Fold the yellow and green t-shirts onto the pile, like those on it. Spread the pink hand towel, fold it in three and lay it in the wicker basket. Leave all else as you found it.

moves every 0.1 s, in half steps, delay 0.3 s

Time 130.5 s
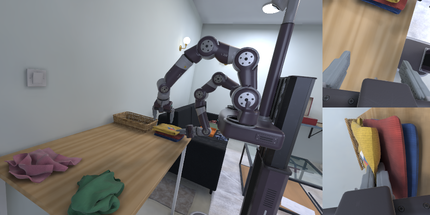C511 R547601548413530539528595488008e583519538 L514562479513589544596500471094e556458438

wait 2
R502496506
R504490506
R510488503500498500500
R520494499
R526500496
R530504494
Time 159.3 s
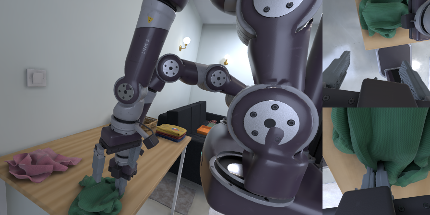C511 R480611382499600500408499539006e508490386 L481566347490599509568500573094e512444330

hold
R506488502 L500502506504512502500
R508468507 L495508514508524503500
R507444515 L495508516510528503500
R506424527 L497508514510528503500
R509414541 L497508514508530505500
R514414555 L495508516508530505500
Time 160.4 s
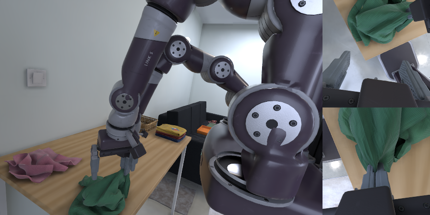C511 R482590392499600500408500539006e515469395 L479569351491597522588497548094e516453326

R526426584 L497508516508528503500e486518501
R524426584 L497508514510530503500e482518501
R522432584 L495508514510530503500e484518499
R524436584 L495510514510528505500
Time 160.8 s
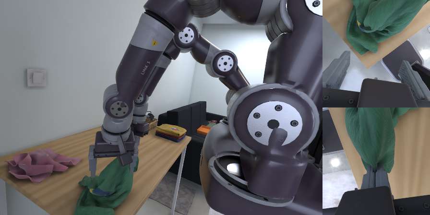C511 R486577406499600499408500539006e521459403 L478571354494596529595497531094e516457325

R524436584 L495508514510528505500
R526436584 L497508514510528505500
R526438584 L497508512508528503500
R522442578 L497508512508526503500
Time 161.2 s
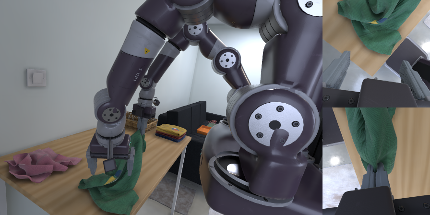C511 R491561425499600499408500539006e533448415 L476573358500593537600498507094e512462324

R514462549 L497504508506518502500
R507484519
hold
hold
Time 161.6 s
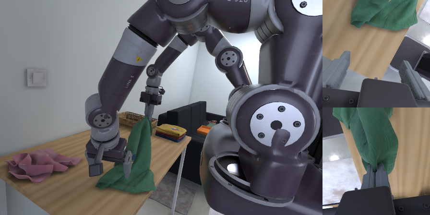C511 R495550441500600499408500539006e541444420 L476575360506591542599500487094e510465325

hold
R502498500
hold
L502498498
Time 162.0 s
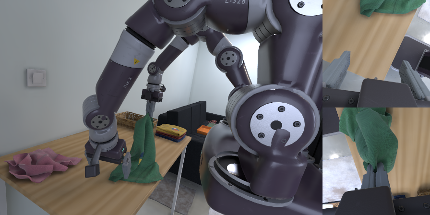C511 R495549442500600500408500539006e541443420 L475575360506591542599500486094e510466324

hold
hold
hold
hold
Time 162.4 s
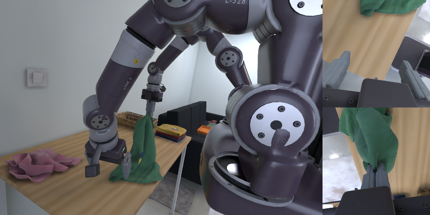C511 R495549443500600500408500539006e541443420 L475575360506591542599500486094e510465324

hold
R502496498 L502496500
R502490498e498490502 L502490498e498490502
R502478500e498478502 L502478498e496480502
R502468500e498468502 L500468498e496470502
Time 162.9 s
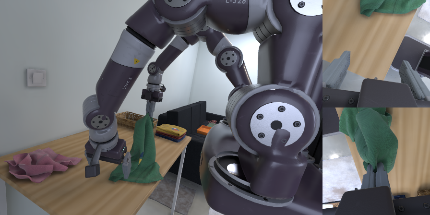C511 R495549443500600500408500539006e541443420 L475575360506591542599500486094e510465324

R502458498e498460502 L502460500e498462502
R502448498e500452500 L502450500e500452500
R502440500e504448498 L502440500e502446500
R502444500e502452500 L502442498e502448500
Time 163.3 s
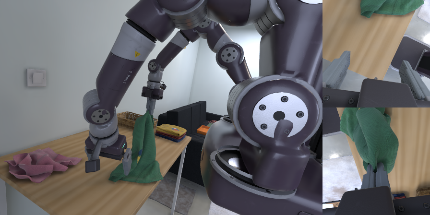C511 R496544443500600500408500539006e541437420 L475570360506591542599500486094e510459324

R502448498e500452500 L502446498e502452500
R502452498e498454500 L500452500e498454500
R502454498e500456500 L500454500e498456502
R502458500e498458502 L502458500e498458502
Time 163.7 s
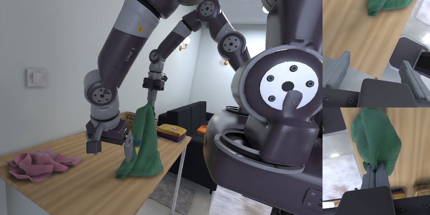C511 R496533443500600500408500539006e541427420 L475559360506591542599500486094e510448324

R502452500e500456500 L502452498e500456500
R502454500e500456500 L502454498e498456500
R502454498e500458500 L502456498e498458500
R502456498e498458500 L502458500e498460502
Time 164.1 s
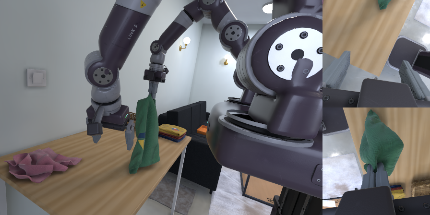C511 R496523443500600500408500539006e541417420 L475550360506591542599500486094e510439324

R502456498e498458502 L502456500e500458502
R502456498e498458502 L502454500e500458500
R502456498e498458500 L502456498e498458500
R502454500e500458500 L502456498e498458500
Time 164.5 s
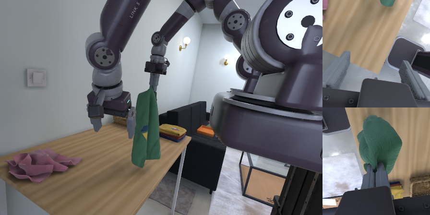C511 R495514443500600500408500539006e541408420 L475540360506591542599500486094e510430324

R502456500e500458500 L502456498e498458500
R502458498e498458502 L502458500e498460502
R502464498e494460504 L502464500e494464502
R502476498e494470504 L502476500e494474502
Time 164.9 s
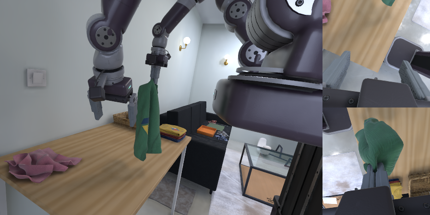C511 R495505443500600500408500539006e541399420 L475531360506591542599500486094e510421324

R502488500 L502488498
hold
hold
hold
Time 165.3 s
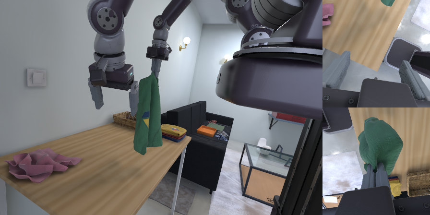C511 R495499443500600500408500539006e541393420 L475525360506591542599500486094e509416325

hold
hold
hold
hold
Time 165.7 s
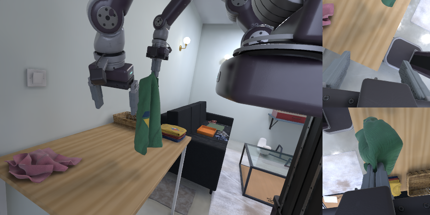C511 R495499443500600500408500539006e541393420 L475525360506591542599500486094e510415324

hold
hold
hold
hold
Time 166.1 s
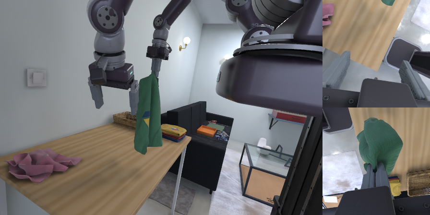C511 R495499443500600500408500539006e541393420 L475525360506591542599500486094e509415324

hold
hold
hold
hold
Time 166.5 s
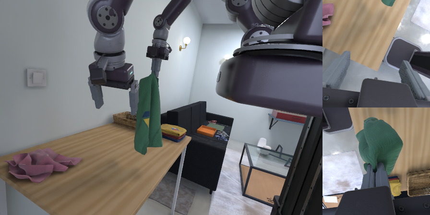C511 R495499443500600500408500539006e541393420 L475525360506591542599500486094e510415324

hold
hold
hold
R499498492500486500500 L505498490498498500500
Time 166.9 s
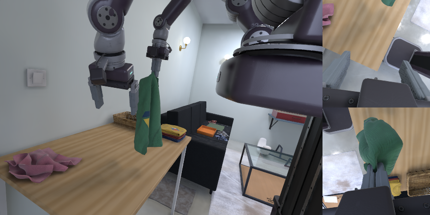C511 R495499443500600500408500539006e541393420 L475525360506591542599500486094e510415324

R497498486500472500500 L507500480498496500500
R495496482500466500500 L508500474498494500500
R495496482500468502500 L508500474498494500500
R495496484500470502500 L510500477498494500500
R495496484500470500500 L510500477498494500500
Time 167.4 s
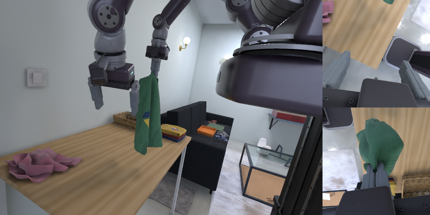C511 R495499441500600500404500527006e540393420 L476525358505591541599500488094e510415324

R493494481500468500500 L508500476
R493496481500464500500 L508502476498496500500
R493496479500462500500 L508502476498494500500
R493496479500462500500 L508500476498494500500
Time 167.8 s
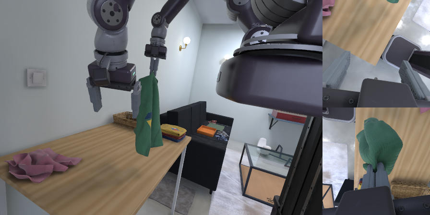C511 R493498437500600500400500503006e540393418 L478526352503591540600500492094e512414321

R493496481500466502500e498500496 L510500477498494500500e496490494
R495496484500470502500 L510500477498494502500e496492494
R495496486500472500500 L510502479498494500500e498494494
R495496486500472500500e494502498 L508500476496494500500e497494492
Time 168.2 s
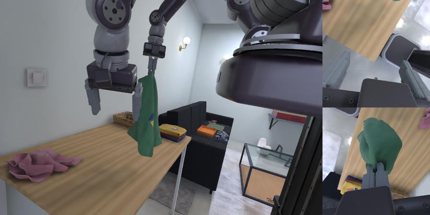C511 R491498434500600500402500479006e539393416 L479526348502592540600499496094e513414319

R495496486500470500500 L508500476e497494492
R495496484500470500500e498502496 L508500476498496500500e497494492
R495496482500468500500 L508502476498494500500e501496492
R493496481500464502500 L510502477498494500500e503498492
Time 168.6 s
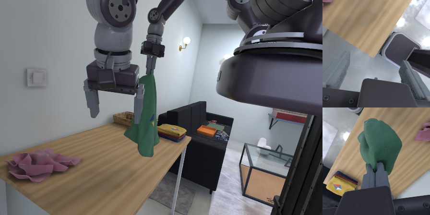C511 R490498430500600500410500457005e538393414 L480527343500593538600500500094e512411317

R493496481500462502500 L510500477498494500500e503496492
R493496479500462500500e496500496 L510500477498494500500e497492492
R495496482500466500500 L508500478498494500500e497496492
R495496484500470500500 L508500478498494500500e501496492
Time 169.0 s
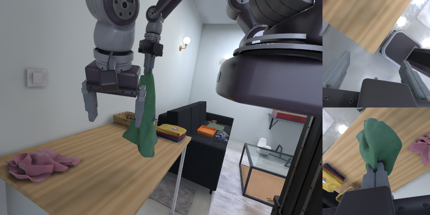C511 R488497426500600500424500436005e538393412 L482527338499593537600499505094e513411315

R495496486500470500500e496502496 L508500476496494502500e501496490
R495496486500470500500 L510502477
R495496484500468500500 L510502477498496500500
R495496484500470500500 L508500478498494500500
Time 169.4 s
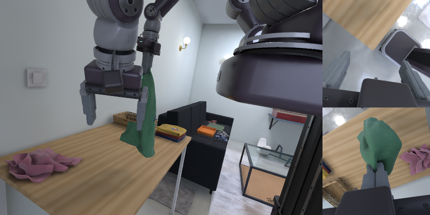C511 R486497423500600500441500420005e537393411 L483527333497594535600500509094e513410313

R499498490498480500500 L507500486
R500498496
hold
hold
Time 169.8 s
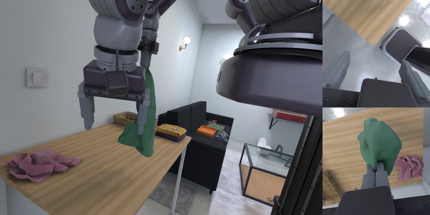C511 R485497420500600500458500409005e536394409 L484528329496594534599500512094e514409311

hold
hold
R504498498
R506498498
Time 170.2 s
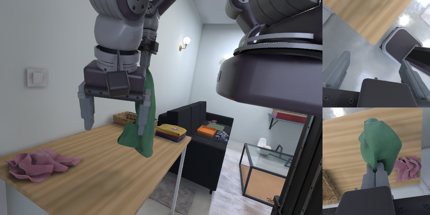C511 R484497420500600499458499409005e536394409 L484528329496594534599500512094e514409311

hold
hold
hold
L502498500
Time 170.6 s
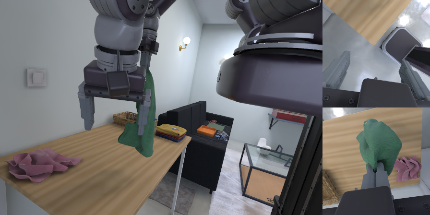C511 R485497420500600499458499409005e536394409 L484528329496594534599500512094e514409311

hold
B501499500
B506493500
B513483500
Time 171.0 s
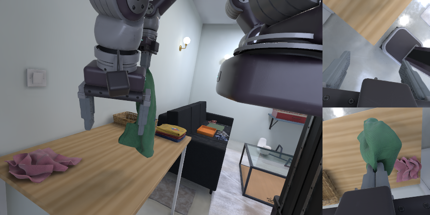C511 R485497420500600499458499409005e536394409 L484528329496594534599500512094e514409311

R501500508500498500500 B522473500
B530464500
B536457500
B539452500
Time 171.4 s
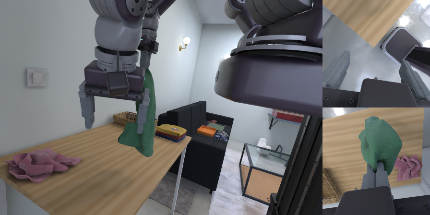C511 R483496425500600500458500409005e534394417 L483528335496594534599500512094e512409319

R498500502500500500500 B541449500
B541450500
B539453500
B535458500
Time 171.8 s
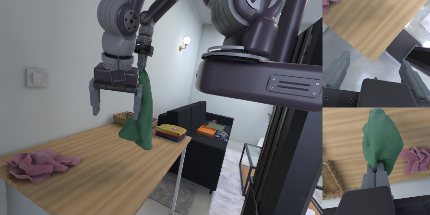C511 R476497452500600499458500409005e527394441 L475528361496594534599500512094e504409343

B529464500
B521473500
B513484500
hold
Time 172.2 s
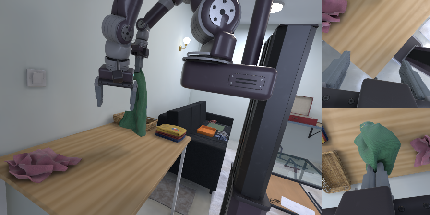C511 R469497475500600499458499409005e521393463 L468528384496594534599500512094e498409365

hold
R501496488
hold
hold
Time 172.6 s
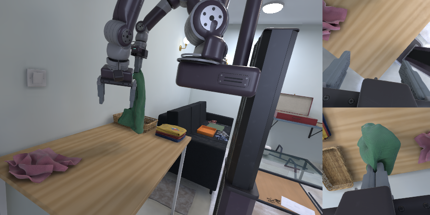C511 R468497480500600499458499409005e519393468 L467528389496594533599500512094e497409370

hold
hold
hold
hold
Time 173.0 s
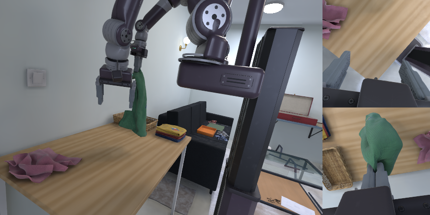C511 R467497478500600500458500409005e519394468 L467528388496594534599500512094e496409370

hold
hold
hold
hold
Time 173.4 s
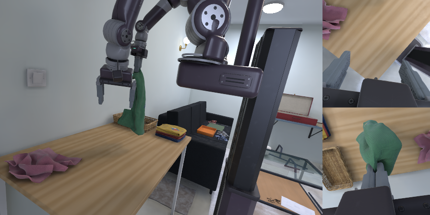C511 R468496478500600500458500409005e519393468 L467528388496594534599500512094e496409370

hold
hold
hold
hold
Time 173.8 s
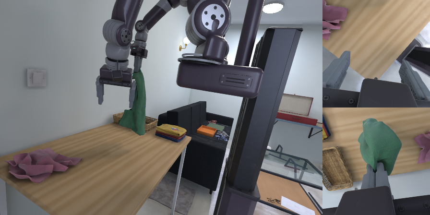C511 R467497479500600500458500409005e519394468 L467528388496594534599500512094e496409370

hold
hold
hold
hold
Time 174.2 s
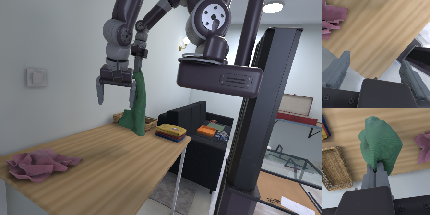C511 R468497478500600500458500409005e519393468 L467528388496594534599500512094e496409370

hold
hold
hold
hold
